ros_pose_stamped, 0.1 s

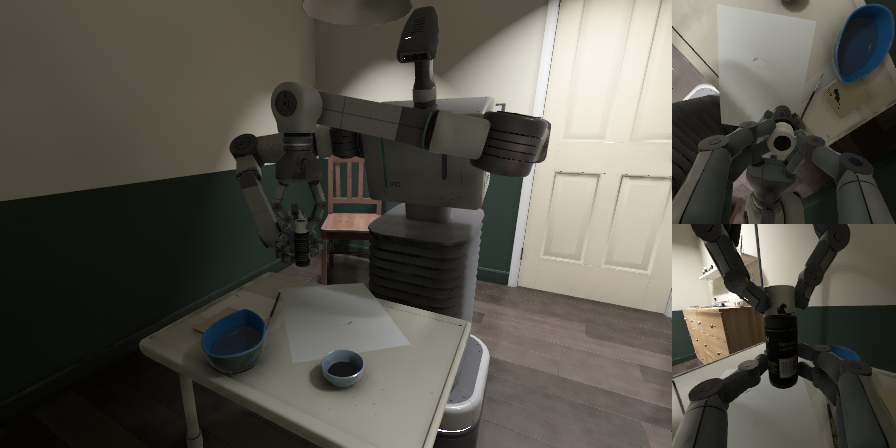R 567 -130 123, 76 65 -1, 65 -76 0, 25, tips 0 -23 145, 12 19 146, -12 19 146. L 575 -125 192, 0 -1 -100, 75 -66 0, 18, tips 0 18 145, 12 -17 145, -12 -18 146. Camera 1128 276 380, -84 -48 -27, -49 87 -1
right_pose: {position: {x: 0.5674, y: -0.1299, z: 0.1229}, orientation: {x: -0.666, y: -0.243, z: -0.662, w: 0.243}}
right_gripper: {position: 0.0251}
right_thumb: {thumb_x: 0.0000, thumb_y: -0.0228, thumb_z: 0.1448}
right_index: {index_x: 0.0115, index_y: 0.0195, index_z: 0.1462}
right_middle: {middle_x: -0.0115, middle_y: 0.0193, middle_z: 0.1461}
left_pose: {position: {x: 0.5749, y: -0.1252, z: 0.1920}, orientation: {x: 0.912, y: 0.411, z: -0.003, w: 0.002}}
left_gripper: {position: 0.0179}
left_thumb: {thumb_x: 0.0000, thumb_y: 0.0176, thumb_z: 0.1445}
left_index: {index_x: 0.0115, index_y: -0.0165, index_z: 0.1455}
left_middle: {middle_x: -0.0115, middle_y: -0.0184, middle_z: 0.1460}

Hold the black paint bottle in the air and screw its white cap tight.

right_pose: {position: {x: 0.5671, y: -0.1300, z: 0.1239}, orientation: {x: -0.665, y: -0.244, z: -0.663, w: 0.243}}
right_gripper: {position: 0.0106}
right_thumb: {thumb_x: 0.0000, thumb_y: 0.0059, thumb_z: 0.1314}
right_index: {index_x: 0.0115, index_y: -0.0029, index_z: 0.1369}
right_middle: {middle_x: -0.0115, middle_y: -0.0018, middle_z: 0.1373}
left_pose: {position: {x: 0.5743, y: -0.1263, z: 0.1900}, orientation: {x: 0.975, y: 0.221, z: 0.000, w: 0.001}}
left_gripper: {position: 0.0033}
left_thumb: {thumb_x: 0.0000, thumb_y: 0.0049, thumb_z: 0.1397}
left_index: {index_x: 0.0115, index_y: -0.0083, index_z: 0.1428}
left_middle: {middle_x: -0.0115, middle_y: -0.0092, middle_z: 0.1433}
